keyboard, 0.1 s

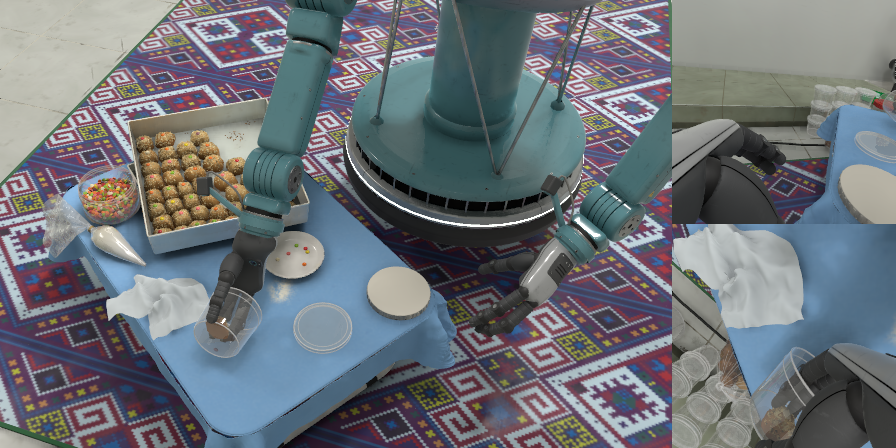R -152 777 560, -34 13 -93, 5 99 12, 31, tips 15 24 124, 21 69 125, 4 70 125. L 235 813 642, -73 66 18, 24 0 97, 92, tips 15 7 124, 21 -100 125, 4 -100 125. Camera 851, 1 72 70, 100 -2 0

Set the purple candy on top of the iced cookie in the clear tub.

R> w1 k1 x15 thumb 0 1 0 L> x1
